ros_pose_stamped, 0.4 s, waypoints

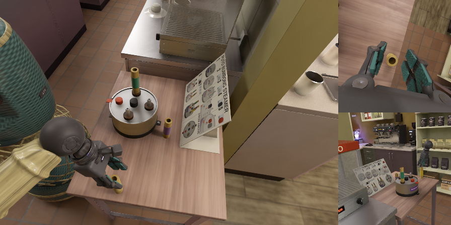R 598 -386 165, 37 -5 -93, -13 -99 0, 46. Camera 709 -580 756, 7 61 -79, 100 1 10
pose: {position: {x: 0.5977, y: -0.3858, z: 0.1652}, orientation: {x: 0.980, y: -0.064, z: 0.190, w: 0.011}}
gripper: {position: 0.0461}

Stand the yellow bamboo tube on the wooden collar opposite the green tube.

pose: {position: {x: 0.5995, y: -0.3867, z: 0.1076}, orientation: {x: 0.979, y: -0.065, z: 0.190, w: 0.014}}
gripper: {position: 0.0466}
